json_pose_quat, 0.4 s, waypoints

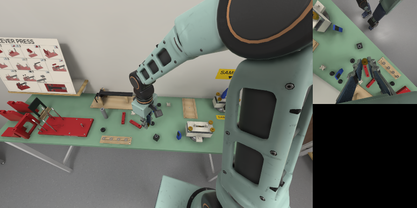R 309 298 151, 0 0 -100, -95 30 0, 20. Base. Camera -7 157 711, 61 18 -77, 29 -96 0
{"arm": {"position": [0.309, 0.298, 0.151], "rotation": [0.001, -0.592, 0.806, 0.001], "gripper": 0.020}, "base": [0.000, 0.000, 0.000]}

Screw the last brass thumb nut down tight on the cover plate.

{"arm": {"position": [0.341, 0.235, 0.151], "rotation": [-0.002, -0.856, 0.517, 0.000], "gripper": 0.012}}
